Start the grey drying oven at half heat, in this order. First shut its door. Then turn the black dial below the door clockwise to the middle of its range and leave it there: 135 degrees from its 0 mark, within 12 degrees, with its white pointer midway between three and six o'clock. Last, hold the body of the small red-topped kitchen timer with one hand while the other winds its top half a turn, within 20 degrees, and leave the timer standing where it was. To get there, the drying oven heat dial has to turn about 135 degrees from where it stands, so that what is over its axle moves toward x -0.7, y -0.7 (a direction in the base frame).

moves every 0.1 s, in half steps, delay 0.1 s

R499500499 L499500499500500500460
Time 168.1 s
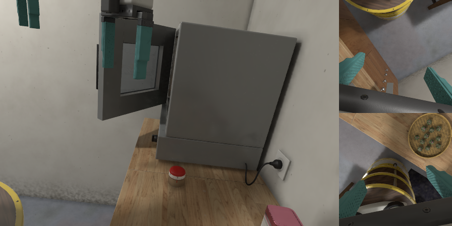C520 R481517363500600500570500428110e419473304 L397502424500600500430500572110e335472373

L500506503497496497460
L500518511494492494460
L502532521489484492500
L505546532484476487460
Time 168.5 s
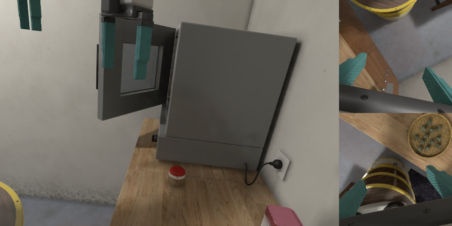C520 R481517363500600500570500428110e419473305 L397505425503600497427504568093e335472373

L506554540481474485460
L506556542480472483460
L506556542480472483460
R499498496 L506554542481472485471
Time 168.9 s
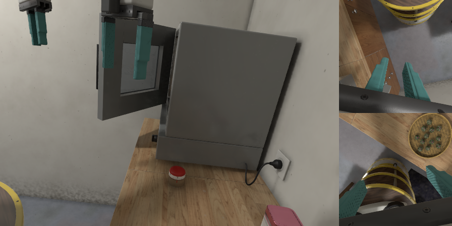C520 R481517363500600500570500428110e419473305 L399517434516597484416522550018e337472376

L506554542481472485500
L506554542481472485500
L506554542481472485500
L508552544481472485500
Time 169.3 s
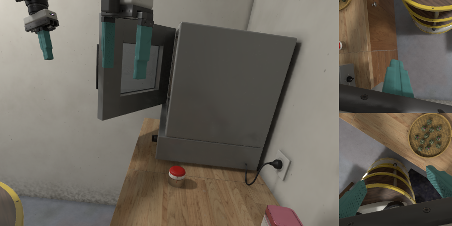C520 R481517363500600500570500428110e419473304 L401529444531592474411538528000e340473382

L508552544481472485500
L509554542480472483500
L506554542480474483500
L506552545481472485500
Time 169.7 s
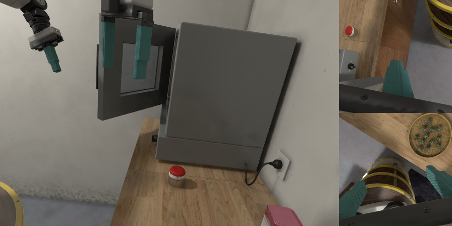C520 R481517363500600500570500428110e419473304 L403541454547582469414550502000e344475390

L508552544481472485500
L508552544481472485500
L508552544480472486500
L511550544481472485500
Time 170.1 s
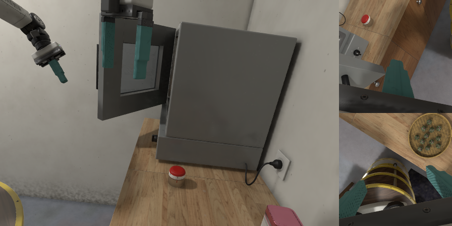C520 R481517363500600500570500428110e419473304 L404553465563571469422558477000e347478401

L512548542481472485500
L513546541481472485500
L518544539481474485500
L520542536481474485500
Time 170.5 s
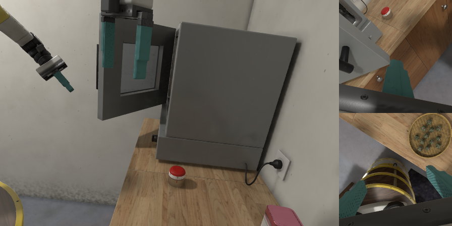C520 R481517363500600500570500428110e419473304 L407564474576559473436561453000e349484412

L526540534481472485500
L530538529481470485500
L537532525480472486500
L547528518480472486500
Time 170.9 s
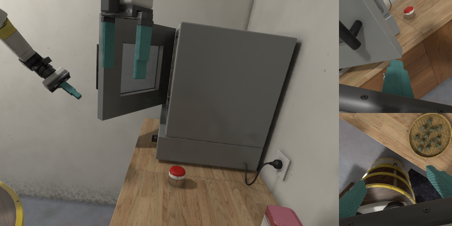C520 R481517363500600500570500428110e419473304 L413573482587546482455558432000e351490421

L558522512481472485500
L568514505481472485500
L562510502484476487500
L547508498487482490500
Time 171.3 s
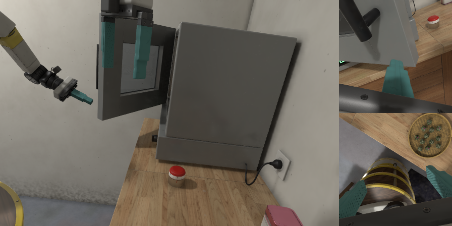C520 R481517363500600500570500428110e419473304 L427577485594535494476551417000e354493425

L527504498493488493500
hold
hold
hold
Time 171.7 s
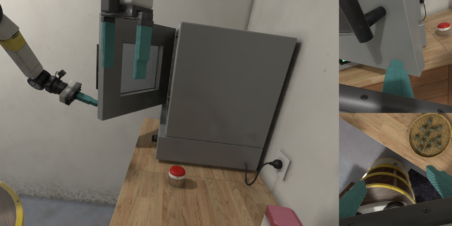C520 R481517363500600500570500428110e419473304 L432578485595531500484547413000e355493425

hold
hold
L500496494
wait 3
L511498497
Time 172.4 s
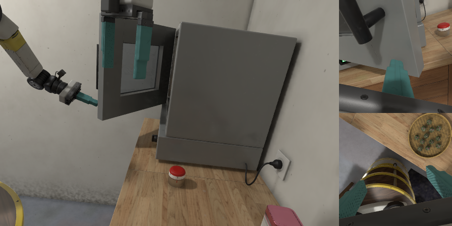C520 R481517363500600500570500428110e419473304 L432578485595531500484548413000e355493425

L525498494
L537498491
L544498487
L552498475
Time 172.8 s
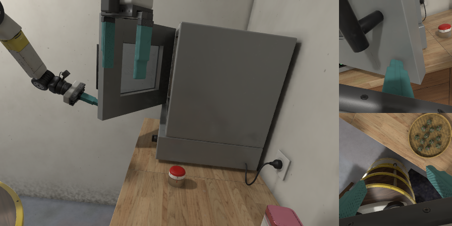C520 R481517363500600500570500428110e419473304 L437578484595531500484548413000e357493425

L563500464
L569498458
L572498455
L573498457
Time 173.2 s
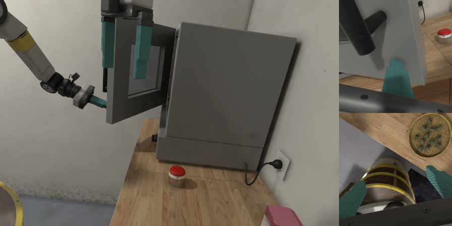C520 R481517363500600500570500428110e419473304 L451578477595531499484547413000e361492423

L574498458
L577498461
L579498465
L579498471
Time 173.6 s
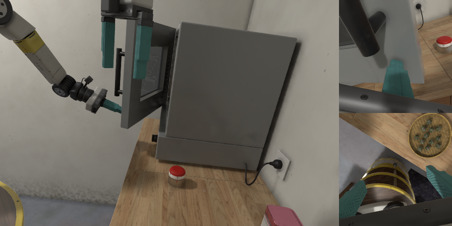C520 R481517363500600500570500428110e419473304 L468578468595531500484548413000e367492420

L579498473
L579498476
L575498481e547516498
L561498486
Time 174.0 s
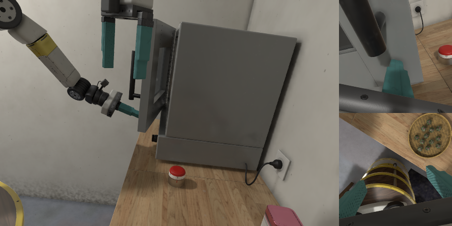C520 R481517363500600500570500428110e419473304 L486578463595531499484547413000e375494420

L544498492
L531498494
L528498494
L527498495
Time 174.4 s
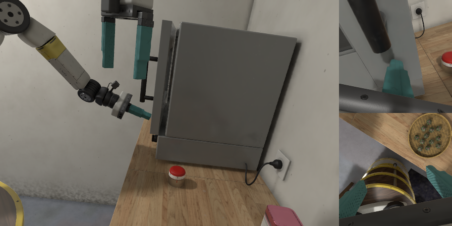C520 R481517363500600500570500428110e419473304 L495578462595531499484548413000e382496419

L528498497
L524498495
L518498496
L508498497
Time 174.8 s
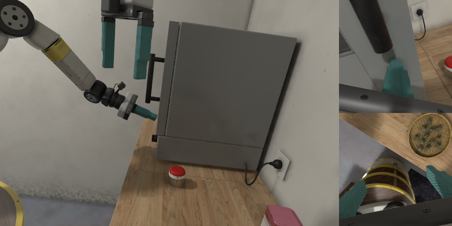C520 R481517363500600500570500428110e419473304 L501578461595531500484548414000e385498420

hold
hold
R499500499 L490502499496500499540
L476506499489498494540
L450512499483496489540
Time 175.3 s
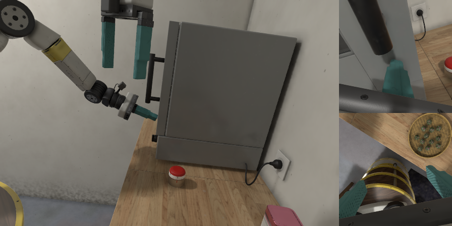C520 R481517363500600500570500428110e419473304 L501578461595531499484547413000e385498420

L435518501476496485540
L441536509471496483540
L459554516470496482538
L475566523470496482500
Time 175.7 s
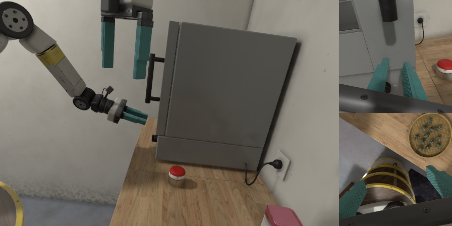C520 R481517363500600500570500428110e419473304 L490583462598521498491532406036e381501426

L486572528470496482500
L492574528471496481500
L493572527474496483500
L495554520480496489500
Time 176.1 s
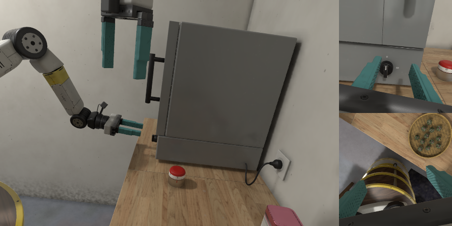C520 R481517363500600500570500428110e419473304 L486599468600507498497511401052e383519440

L496534513487498493500
L497514506493500496500
L500504500499500499500
L500498497
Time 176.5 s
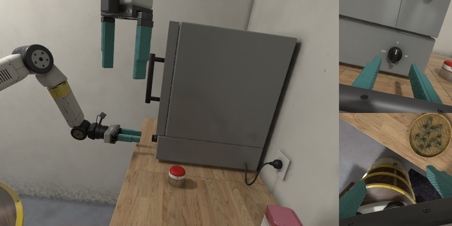C520 R481517363500600500570500428110e419473304 L485608472600500499499500400052e383530446

hold
L500498497500500500476
L511498497
L525498497
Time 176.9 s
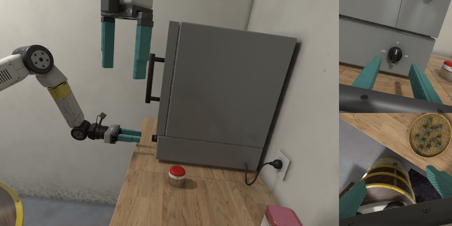C520 R481517363500600500570500428110e419473304 L486608472600500499499500400052e383530446

L542498497
L551498496
L545498497
L534498497
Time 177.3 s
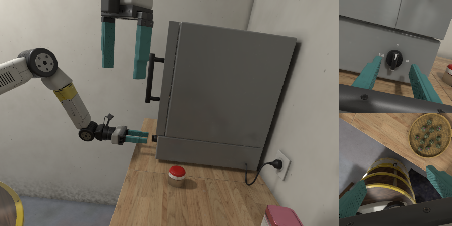C520 R481517363500600500570500428110e419473304 L495608471600500499499500400052e388533445

L525498497
L520498497e520510494
L510498498
hold
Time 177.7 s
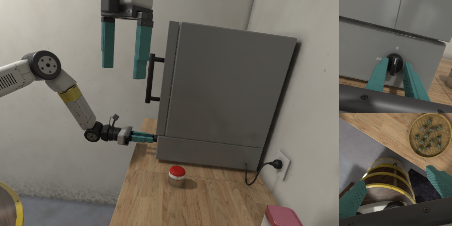C520 R481517363500600500570500428110e419473304 L501608471600500499499500400028e391534444

L499498499
L499498499500500500472
hold
hold
hold
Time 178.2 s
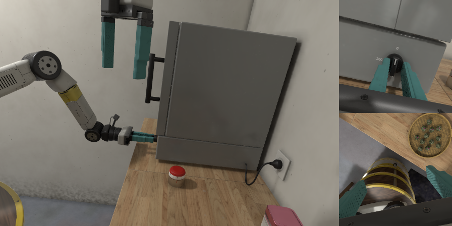C520 R481517363500600500570500428110e419473304 L501608472600500499499500400012e392534444

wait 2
L498498493503500500500
L498498493523500500500
L498498493545500499500
L498498493574500499500
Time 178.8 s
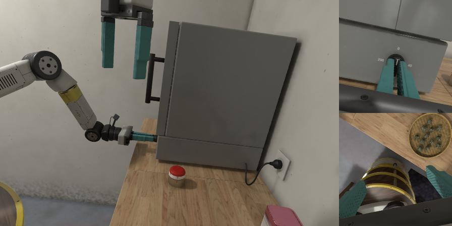C520 R481517363500600500570500428110e419473304 L501608472600500500499506400009e392534443

L498498493595500500500
L498498493605500499500
L498498493606500500500
L498498493606500500500e535498475
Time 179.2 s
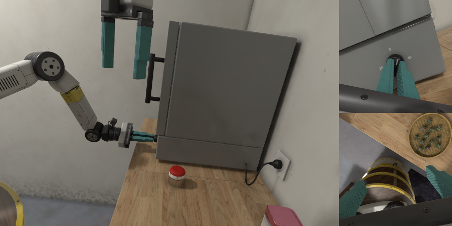C520 R481517363500600500570500428110e419473304 L501608472600500500500565424009e396534441

L498498493606500500500e538500473
L498498493608500501500
L498498493608498501500
L498498493606500500500
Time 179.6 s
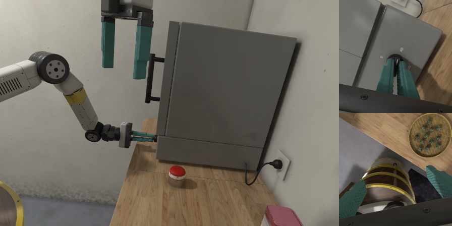C520 R481517363500600500570500428110e419473304 L501608472600500499500600492009e403533436

L498498493603500500500
L498498493585500499500
L498498493562500499500
L498498493534500500500
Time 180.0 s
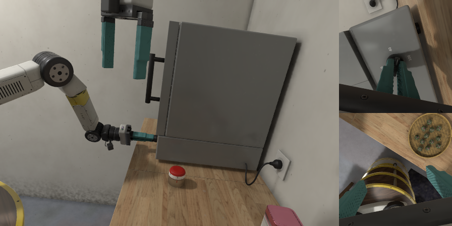C520 R481517363500600500570500428110e419473304 L501608472600500500500580560009e408533431

hold
hold
L498498493500500500521
hold
hold
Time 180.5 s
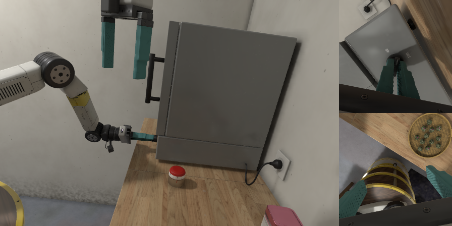C520 R481517363500600500570500428110e419473304 L501608472600500500500570571009e409533431

hold
hold
hold
R500500500500500500484
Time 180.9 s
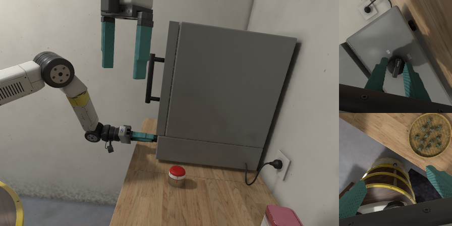C520 R481517363500600500570500428110e419473304 L501608471600500500500570571030e409533430

R503508503500494500500 L484498499
R509518508500488500500 L467498496500500500540
R517530517500480500500 L459498488487498502540e492486500
R524540524500472500500 L461496476475496503540
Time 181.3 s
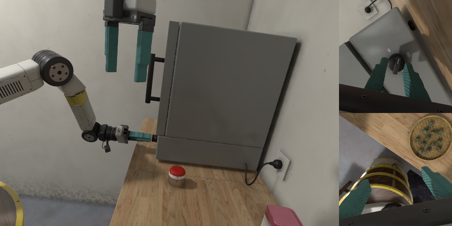C520 R482520365500600500574500433094e420473305 L496608471600500500500571570030e408532431

R529546528501468499500 L473492468467494502540
R527546529501468499500 L483494466465494502540
R527546529500468500500 L488494466462494502540
R527546529500468500500 L488494466462494502526
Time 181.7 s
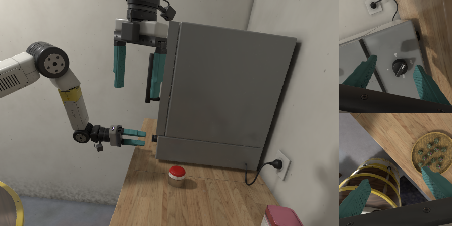C520 R489530371500600500588500452094e425474310 L491607465600503504496587550071e405526429

R527546529501468499500 L488494466463496503500
R526546528501468499500 L490494465463496503500
R527546529501468499500 L491494466463494503500
R527546529500468500500 L494496466465494502500
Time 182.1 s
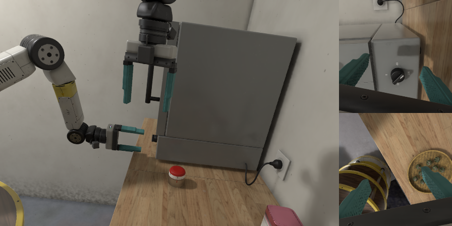C520 R495540378500600500597500475094e430476316 L489606458600507507492597523094e402520428

R529546528500468500500 L495498468463494501500
R529546528501470499500 L498498467462494502500
R526546528501470499500 L500498466463494503500
R526546528501468499500 L501500467463494503500
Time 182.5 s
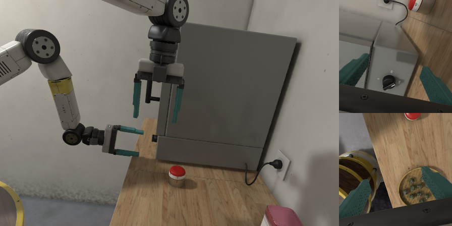C520 R502552386500600500600500502094e439480324 L488606450599511510490599491094e399514426

R527546529500468500500 L505502469463494503500
R529546528500468500500 L508504469463494503500
R529548528501468499500 L509502470465496502500
R527546529501468499500 L511504469463496501500
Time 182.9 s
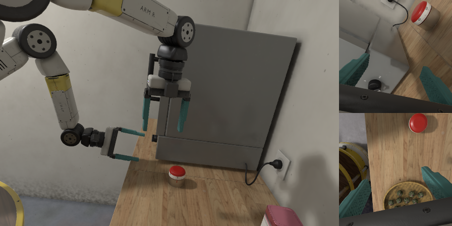C520 R508561391499600499597501523094e445484329 L490606444598516511489594467094e398512425

R526546531501468499500 L512506470462494502500
R527546529500468500500 L514506472463494503500
R527546529500468500500 L515504470463494503500
R524546529501468499500 L517506471463494503500
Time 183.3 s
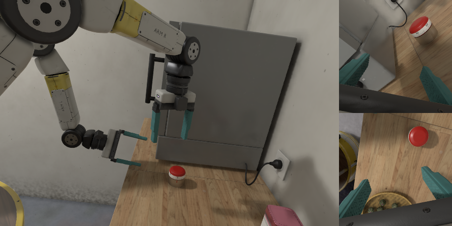C520 R514572398499600499589501546094e452490335 L493608438597521510489580441094e397511424

R523546531501470499500 L519508471463494503500
R523546531501470499500 L519508471463494503500
R524548532500468500500 L521508473463494503500
R522546532500468500500 L521510473463494503500
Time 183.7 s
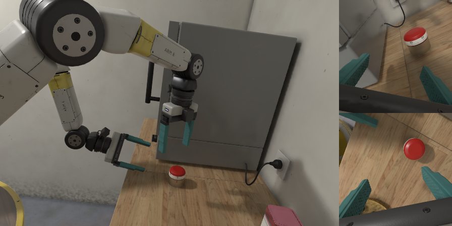C520 R520582405500600500575500566094e459497341 L497610432596526508491560421094e398511424

R519546535501468499500 L522510471463494503500
R519546535501468499500 L521508470462494502500
R516546535500468500500 L521508470462494502500
R515544534500470500500 L522508471465494502500
